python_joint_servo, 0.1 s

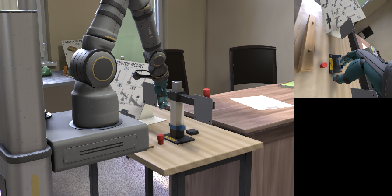R joints -3 20 22 128 34 1 -59, 422 188 164, 2 -12 -99, 72 69 -6, 42, tips 13 12 105, 21 66 105, 6 67 105. Torso joints 589. Base. Camera -418 -994 514, 53 82 -22, 83 -55 -2
arm.servo_j([-0.047, 0.344, 0.381, 2.227, 0.601, 0.023, -1.026])
arm.gripper.move(0.042)
arm.move_thumb(0.013, 0.012, 0.105)
arm.move_index(0.021, 0.066, 0.105)
arm.move_middle(0.006, 0.067, 0.105)
torso.move(0.589)
base.move(0.000, 0.000, 0.000)

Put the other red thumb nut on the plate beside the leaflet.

arm.servo_j([0.165, 0.618, 0.623, 2.146, 0.509, -0.107, -1.124])
arm.move_thumb(0.013, 0.013, 0.105)
arm.move_index(0.020, 0.066, 0.105)
arm.move_middle(0.005, 0.067, 0.105)
